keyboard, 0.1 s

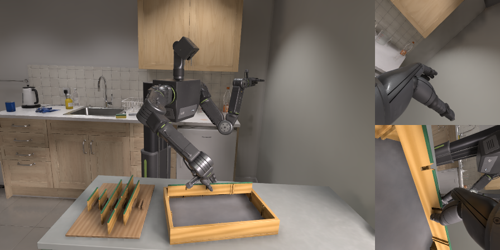R 108 495 919, 52 84 17, -32 1 95, 1, tips 13 32 105, 18 47 106, 4 46 106, -11 44 103, -23 42 92. L 493 95 1688, 99 -3 14, 14 0 -99, 81, tips 13 10 103, 18 -89 104, 3 -90 105, -11 -90 102, -24 -88 86. Base. Camera 578, 1 24 97, 100 -3 0

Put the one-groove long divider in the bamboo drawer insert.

R> x1
